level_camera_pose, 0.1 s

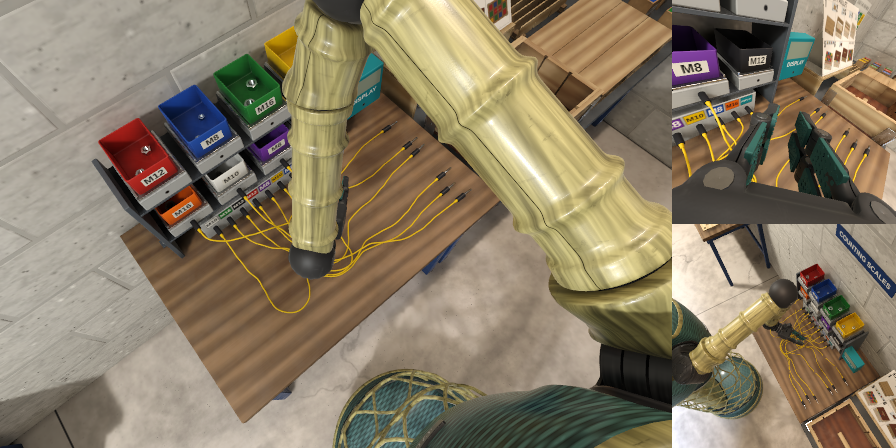R -13 792 440, 18 45 87, 98 1 -21, 25. Camera 984, -2 92 40, 100 2 0
R497698360518545587598501479025

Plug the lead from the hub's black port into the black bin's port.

R510698363532544584593500464025
